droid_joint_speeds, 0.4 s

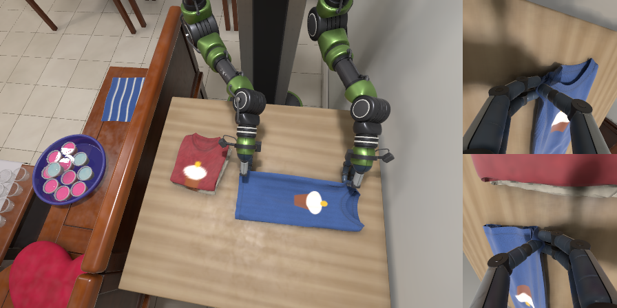R joints -38 -4 101 -44 -47 -129, 512 10 785, 40 3 -91, -91 -6 -40, 0, tips 0 -5 141, 12 6 144, -12 6 144. L joints 23 -16 112 30 -37 146, 491 340 786, 40 3 -91, 91 5 40, 0, tips 0 5 141, 12 -7 144, -12 -7 144. Torso joints 595. Camera 754 80 1559, -35 -15 -92, -20 98 -9

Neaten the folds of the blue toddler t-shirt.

[-0.01, -0.01, 0.01, -0.01, -0.01, 0.02, 1.00, 0.000, 0.000, 0.000, 0.000, 0.000, 0.000, 0.000, 0.000, 0.000, 0.02, -0.03, 0.02, 0.03, -0.01, -0.03, 1.00, 0.000, 0.000, 0.000, 0.000, 0.000, 0.000, 0.000, 0.000, 0.000, 0.000]
